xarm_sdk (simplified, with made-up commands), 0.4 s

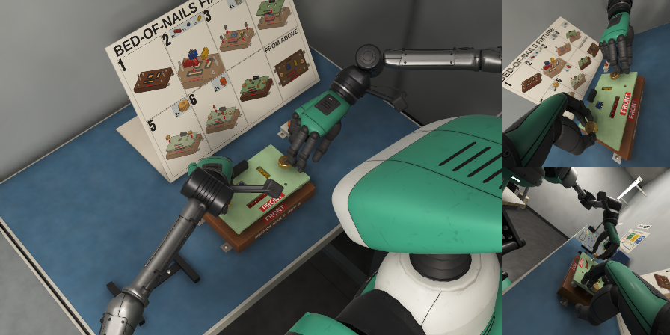R 410 -186 62, 3 37 -93, 8 92 38, 38, tips 15 20 124, 24 73 126, 6 73 125, -10 40 66, -21 39 60. L 452 5 91, 5 -5 -100, -70 71 -7, 17, tips 15 -27 124, 24 -60 125, 6 -59 125, -10 -42 56, -22 -42 51. Camera -102 498 1156, 42 -43 -80, -73 -68 -1
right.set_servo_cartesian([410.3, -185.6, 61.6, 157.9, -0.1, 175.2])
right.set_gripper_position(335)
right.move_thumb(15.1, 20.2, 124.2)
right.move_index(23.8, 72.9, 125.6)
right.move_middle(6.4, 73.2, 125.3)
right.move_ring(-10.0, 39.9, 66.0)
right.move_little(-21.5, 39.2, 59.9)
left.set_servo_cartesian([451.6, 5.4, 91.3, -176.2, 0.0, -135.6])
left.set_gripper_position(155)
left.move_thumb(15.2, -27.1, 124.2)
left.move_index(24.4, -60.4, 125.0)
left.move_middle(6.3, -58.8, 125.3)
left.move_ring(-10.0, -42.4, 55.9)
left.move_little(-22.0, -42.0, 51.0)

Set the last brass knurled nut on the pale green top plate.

right.set_servo_cartesian([413.1, -184.3, 60.8, 158.1, -0.2, 174.8])
right.set_gripper_position(364)
right.move_thumb(15.1, 20.1, 124.2)
right.move_index(24.2, 72.9, 125.7)
right.move_middle(5.2, 79.6, 126.6)
right.move_ring(-10.0, 39.9, 66.1)
right.move_little(-20.8, 39.0, 59.1)
left.set_servo_cartesian([456.5, 6.1, 87.5, -176.2, 0.5, -135.6])
left.set_gripper_position(22)
left.move_thumb(16.8, -45.1, 119.1)
left.move_index(22.8, -52.7, 122.5)
left.move_middle(5.8, -49.8, 121.3)
left.move_ring(-10.2, -42.6, 55.7)
left.move_little(-21.5, -41.6, 51.2)
